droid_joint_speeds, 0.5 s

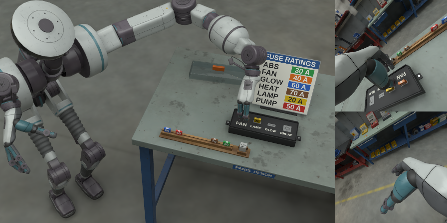R joints 21 110 54 141 -94 89 -14, 569 -280 332, 70 41 -59, 22 -90 -37, 119, tips 21 -14 152, 30 130 154, 6 130 155. L joints -12 107 47 83 130 -60 -61, 756 562 109, 13 6 -99, -56 83 -2, 34, tips 21 -31 153, 33 -85 154, 9 -85 154. Torso joints 284. Base. Camera 1579 -543 1494, -54 44 -72, 64 77 -1

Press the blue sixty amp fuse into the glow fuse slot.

[0.00, 0.00, 0.00, 0.00, 0.00, 0.00, 0.00, 0.00, 0.000, 0.000, 0.000, 0.000, 0.000, 0.000, 0.000, 0.000, 0.000, 0.28, -0.22, -0.08, 0.68, -0.39, 0.10, 0.57, 0.71, 0.000, 0.000, 0.000, 0.000, 0.000, 0.000, 0.000, 0.000, 0.000, 0.000, 0.000, 0.000, 0.000]
